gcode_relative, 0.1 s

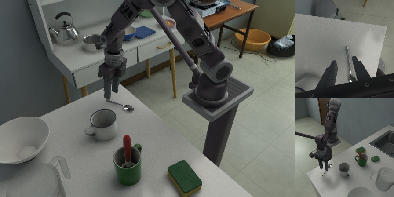R 379 -271 63, 13 -10 -99, -92 -39 -8, 40. Camera 722 406 669, -46 -60 -65, -78 62 -1

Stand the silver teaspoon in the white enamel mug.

G91 G1 X-1.0 Y-1.1 Z-3.7 A-2.6 B0.7 C-0.3 S40.0
